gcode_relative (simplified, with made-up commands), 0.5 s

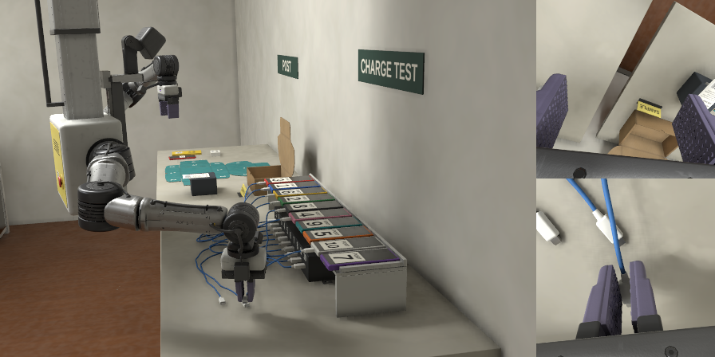R 212 -772 47, 5 9 -99, 87 -50 0, 12. L 330 207 347, 0 0 -100, 0 100 0, 94. Base. Camera -262 -1971 613, 40 89 -23, 91 -42 -3

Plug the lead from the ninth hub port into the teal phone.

T1 G91 G1 X11.4 Y24.1 Z45.5 A0.0 B0.4 C19.9 S0.0
